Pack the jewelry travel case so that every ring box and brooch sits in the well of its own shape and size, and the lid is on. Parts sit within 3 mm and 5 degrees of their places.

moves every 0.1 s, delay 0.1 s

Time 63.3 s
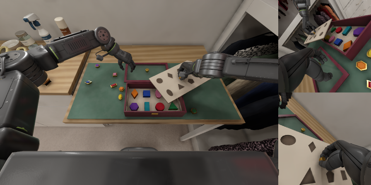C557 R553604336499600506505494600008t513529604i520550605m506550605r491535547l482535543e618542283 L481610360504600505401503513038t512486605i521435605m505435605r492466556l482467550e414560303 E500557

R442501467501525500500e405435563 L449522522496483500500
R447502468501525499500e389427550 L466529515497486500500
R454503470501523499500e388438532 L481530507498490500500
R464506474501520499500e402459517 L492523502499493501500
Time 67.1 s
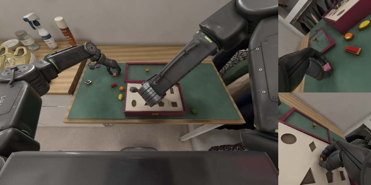C557 R524618318500600502547498588007t513529604i520549605m505549605r491536547l482535543e562519306 L465631368503600500401503489023t512479604i520444605m506444605r492467550l482467545e414569301 E500557

hold
R500504499 Lt502488497r500499498l500499499
R500509499
R500511499
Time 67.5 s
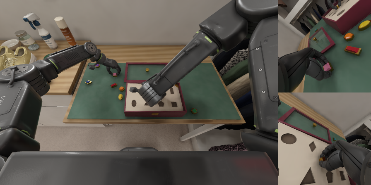C557 R524619319500600502547498588007t513529604i520549605m505549605r491536547l482535543e562521307 L465631368503600500401503489023t513479604i520444605m506444605r492466548l482466544e414569301 E500557

R500510499t501507498i499496499m500496498
R500507499t500502500i500499500m500499500 Lr499499499l500499499
R500505499t500499500i500501500m500501500 L501497499
R501501499t500499500i500501500m500501500 L502485498
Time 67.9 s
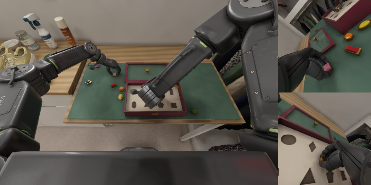C557 R524622318500600502547498588009t513528604i520550605m505550605r491536547l482535543e561523308 L465631368503600500401503489023t513479604i520444605m506444605r492465547l482465543e414569301 E500557

R501499499t500498500i500502500m500502500 L505470496
R501498499t500498500i500503500m500503500 L516455488500501500500e491476500
R501495499i500502500 L529448479500502500500e489473497
R502484501500498500500t500493500i500507500m500508500r500499502l500499502 L544454467500503500500e493474500
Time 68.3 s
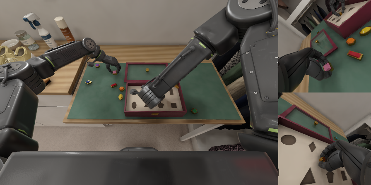C558 R524622318500600502547498588014t513526604i520552605m505552605r491536547l482535543e562523308 L468621366503600500401503489023t513479604i520444605m506444605r491465547l482465542e411563300 E500557

R507473505500495500500t500491500i500509500m500510500r500499503l500499503 L555465459e498480501
R521469521500488500500t500492500i500508500r500497504l501498503 L563479454500503499500e504485504
R536473539500482500500r500499505l501499504e562481477 L567489452e512488509
R547482553501476500500i500502500l500500503e586505475 L568496451499503499500e519491512
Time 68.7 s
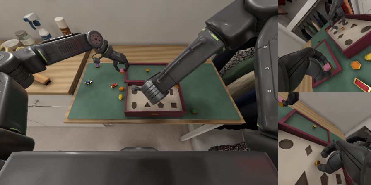C557 R527614323500600502540498592031t512518604i520561605m505562605r491534551l482533546e573515303 L486611353503600501400503492023t513479604i520444605m506444605r491465547l482465542e411556301 E500557

R554489560501474500500r500501503l500500503e596527473 L569498450e526491515
R558495562501473499500r500500502e592544471 L569499450499503500500e532490517
R559499563502473499500e578550469 L568499450e538490518
R559504562502473499500l500500501e559550473 L567499450500503499500e544489517
